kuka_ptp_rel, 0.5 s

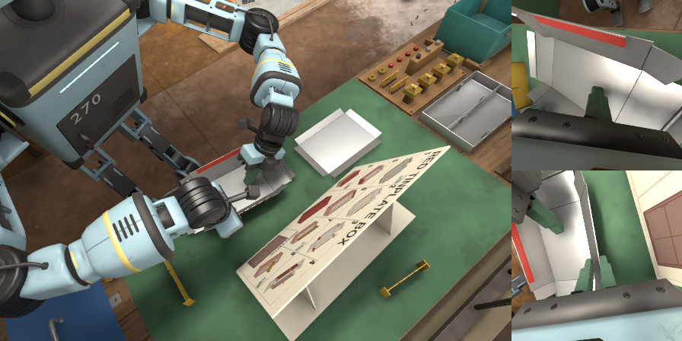R joints 110 29 -93 91 -86 70 -1, 527 -67 59, -3 29 -96, 88 -45 -17, 13. L joints 92 28 -77 86 96 -75 24, 492 49 15, -24 -46 -85, 39 76 -52, 0. Torso joints 402. Base. Camera 767 -234 725, -33 39 -86, 85 51 -10

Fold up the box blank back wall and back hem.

R: PTP_REL {A1 2.98, A2 0.25, A3 -3.49, A4 6.77, A5 -10.09, A6 -2.17, A7 8.29}
R: GRIP(0.0)
L: PTP_REL {A1 -0.02, A2 -0.05, A3 -0.01, A4 -0.10, A5 0.00, A6 0.00, A7 -0.04}
L: GRIP(0.1)
SET_base({forward -0.4, left -0.1, turn_left -0.02})
